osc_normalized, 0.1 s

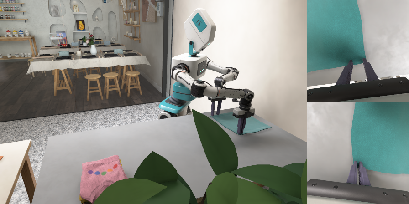R 529 -281 796, 0 0 -100, 64 77 0, 7. L 319 -114 803, 0 0 -100, -63 -77 0, 38. Base. Camera 641 -1550 1478, -48 79 -38, 85 52 0

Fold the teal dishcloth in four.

[0.000, 0.000, 0.000, 0.000, 0.000, 0.000, 0.93, -0.001, 0.000, -0.019, 0.000, 0.000, 0.000, 0.41, 0.000, 0.000, 0.000]
